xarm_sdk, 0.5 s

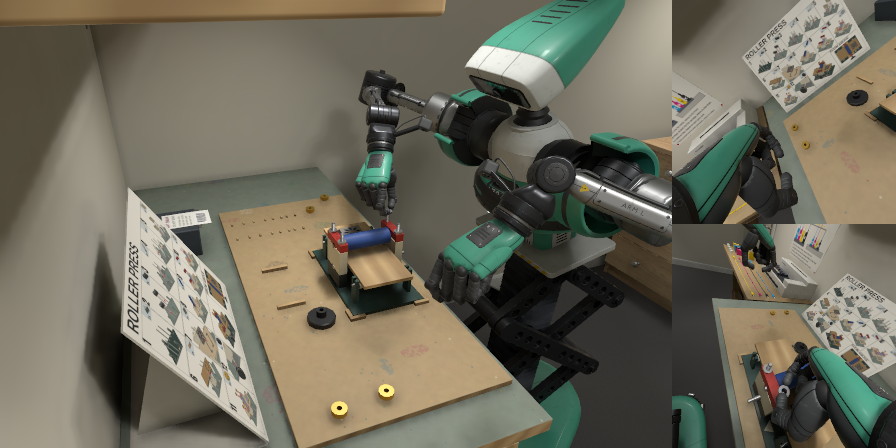R 393 -45 949, -17 17 -97, 71 70 0, 5, tips 18 32 107, 18 59 108, 7 45 63, -10 43 56, -22 42 51. L 457 311 985, 1 0 -100, -100 0 -1, 12, tips 17 -28 107, 17 -66 108, 7 -43 74, -10 -40 66, -21 -39 59. Base. Camera 831 767 1415, -32 -82 -47, -93 36 1
right.set_servo_cartesian([392.7, -45.1, 949.4, -179.8, -14.1, 134.6])
right.set_gripper_position(44)
right.move_thumb(18.1, 32.1, 106.8)
right.move_index(18.1, 59.2, 108.2)
right.move_middle(6.6, 44.9, 62.7)
right.move_ring(-9.9, 43.1, 55.8)
right.move_little(-21.9, 42.2, 51.1)
left.set_servo_cartesian([456.8, 311.3, 984.8, -179.5, -0.1, -89.8])
left.set_gripper_position(109)
left.move_thumb(16.8, -27.5, 106.7)
left.move_index(17.5, -66.4, 108.3)
left.move_middle(6.5, -43.2, 74.0)
left.move_ring(-9.8, -40.2, 66.1)
left.move_little(-21.2, -38.7, 59.0)
base.move(0.0, 0.0, 0.0)

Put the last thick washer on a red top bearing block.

right.set_servo_cartesian([394.4, -45.5, 946.6, -179.8, -14.1, 135.1])
right.set_gripper_position(0)
right.move_thumb(18.2, 37.5, 103.6)
right.move_index(19.1, 52.7, 104.9)
right.move_middle(6.6, 44.9, 62.6)
right.move_ring(-10.0, 43.3, 55.5)
right.move_little(-21.5, 42.3, 51.2)
left.set_servo_cartesian([456.8, 311.0, 984.8, -179.5, -0.1, -89.8])
left.set_gripper_position(113)
left.move_thumb(16.8, -27.6, 106.7)
left.move_index(17.4, -66.5, 108.2)
left.move_middle(6.5, -43.2, 74.2)
left.move_ring(-9.9, -40.3, 65.3)
left.move_little(-20.5, -38.8, 58.6)
base.move(0.0, 0.1, 0.0)
